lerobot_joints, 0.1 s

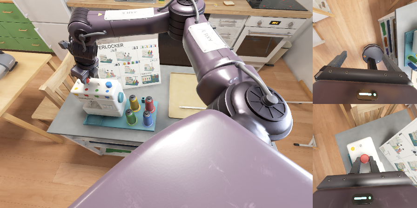R joints 97 35 -98 88 -61 -7 -63, 636 -101 277, 43 20 -88, 43 -90 0, 27. L joints -23 138 20 97 -74 43 138, 466 385 396, -4 0 -100, 29 -96 -1, 110. Torso joints 816. Base. Head -44 57. Camera 107 -46 713, 38 -38 -84, -70 -72 0
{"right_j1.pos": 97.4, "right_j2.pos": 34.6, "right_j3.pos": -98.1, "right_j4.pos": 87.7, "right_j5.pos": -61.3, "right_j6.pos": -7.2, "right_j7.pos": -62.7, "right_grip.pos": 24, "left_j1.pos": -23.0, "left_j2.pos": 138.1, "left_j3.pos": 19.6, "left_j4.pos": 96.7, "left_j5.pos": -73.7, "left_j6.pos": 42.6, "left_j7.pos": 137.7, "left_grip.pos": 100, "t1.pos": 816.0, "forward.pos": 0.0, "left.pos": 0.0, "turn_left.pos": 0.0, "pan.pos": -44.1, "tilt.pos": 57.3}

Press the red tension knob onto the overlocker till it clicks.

{"right_j1.pos": 97.1, "right_j2.pos": 34.6, "right_j3.pos": -98.1, "right_j4.pos": 87.9, "right_j5.pos": -60.9, "right_j6.pos": -7.5, "right_j7.pos": -62.7, "right_grip.pos": 0, "left_j1.pos": -22.9, "left_j2.pos": 138.1, "left_j3.pos": 19.5, "left_j4.pos": 96.7, "left_j5.pos": -73.7, "left_j6.pos": 42.6, "left_j7.pos": 137.7, "left_grip.pos": 100, "t1.pos": 816.0, "forward.pos": 0.0, "left.pos": -0.1, "turn_left.pos": 0.0, "pan.pos": -44.0, "tilt.pos": 57.3}
